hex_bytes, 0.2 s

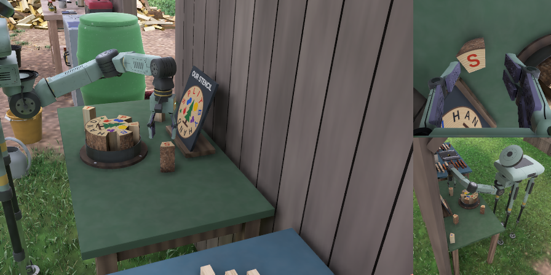R -133 621 1279, -1 100 0, -99 -1 12, 66. Base. Camera 775, 2 44 90, 100 -4 0

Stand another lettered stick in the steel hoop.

81475A84F7F97F87CD725800800800
